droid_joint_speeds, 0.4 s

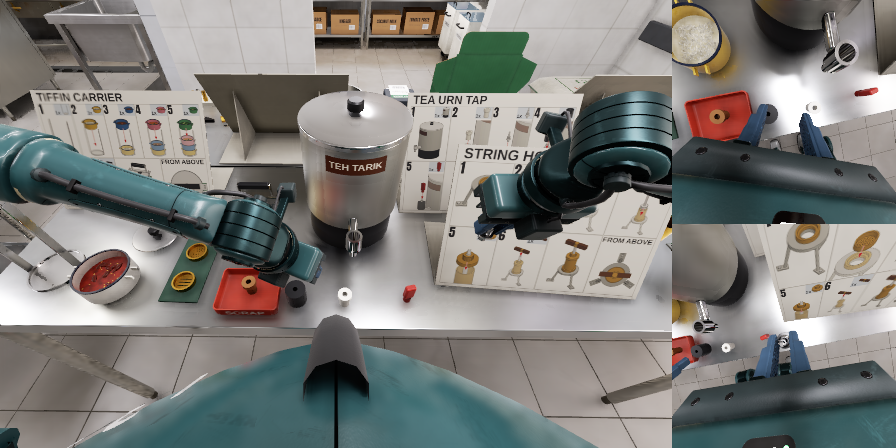R joints 81 66 -75 137 -108 90 69, 392 -233 241, 38 0 -92, -1 -100 0, 16. L joints 95 32 -114 128 53 -65 -97, 390 60 135, 39 -18 -90, -41 -91 0, 46. Torso joints 415. Base. Head 0 48. Camera 108 0 561, 67 0 -74, 0 -100 0

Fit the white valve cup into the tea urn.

[0.00, 0.00, 0.00, 0.00, 0.00, 0.00, 0.00, 0.91, -0.20, -0.51, 0.01, -0.32, -0.08, 0.11, -0.15, 0.59, 0.000, 0.000, 0.000, 0.000, 0.00, 0.00]
